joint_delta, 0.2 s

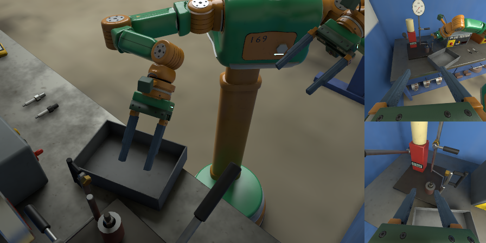R joints 83 78 -72 122 -130 83 70, 451 -342 208, 67 -32 -67, -44 -90 -1, 48. L joints 65 37 -20 141 -93 88 35, 317 7 312, 41 -76 -50, -85 -52 9, 80. Torso joints 826. Camera 859 -262 756, -68 3 -73, 4 100 0

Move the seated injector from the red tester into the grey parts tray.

R464395472368428512561500 L500500501500501500500500
